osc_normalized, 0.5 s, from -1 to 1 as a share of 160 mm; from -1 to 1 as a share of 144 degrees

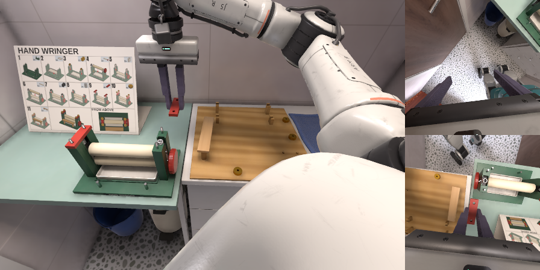R 471 -329 1063, 1 -1 -100, 78 63 0, 23. L 335 286 1176, 0 0 -100, 0 -100 0, 128. Base. Head -48 42. Camera 126 -62 1335, 50 -55 -67, -74 -67 0

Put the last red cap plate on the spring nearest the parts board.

[-0.216, 0.507, -0.019, 0.001, 0.003, 0.003, 0.81, 0.000, 0.000, 0.000, 0.000, 0.000, 0.000, -1.00, 0.000, 0.000, 0.000, 0.000, 0.000]
